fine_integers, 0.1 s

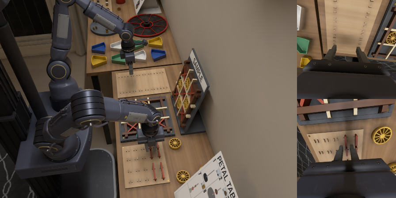R 444 -198 35, 0 0 -100, 100 0 0, 22. L 401 274 112, 0 0 -100, 4 -100 0, 64. Base. Camera 372 -904 1073, 7 69 -72, 99 -13 -3
44445,-19838,3532,-22154,-22212,-3,2194,40145,27377,11157,-31381,-705,19,6382,0,0,0

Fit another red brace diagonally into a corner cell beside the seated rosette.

44329,-19796,2568,-22181,-22167,-62,2194,40129,27387,11164,-31378,-705,16,6382,0,-2,-1
